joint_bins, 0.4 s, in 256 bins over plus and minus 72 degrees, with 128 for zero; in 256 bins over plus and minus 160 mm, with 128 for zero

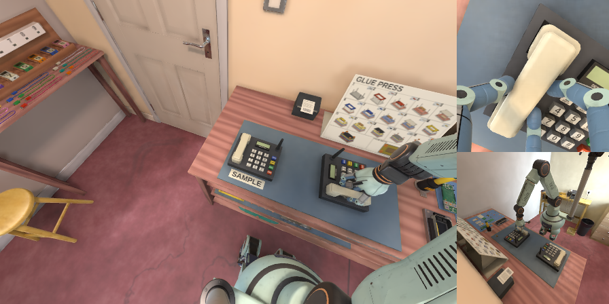R joints 19 26 119 4 30 -25, 376 -136 875, -4 0 -100, 100 6 -4, 38, tips 0 -31 147, 20 14 145, -21 14 145. Torso joints 276. Base. Camera 33 235 1508, 44 18 -88, 38 -92 0

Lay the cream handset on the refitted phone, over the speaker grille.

128 129 128 128 128 128 41 128 124 129 130 132 129 126 131 129 128 128 128 128
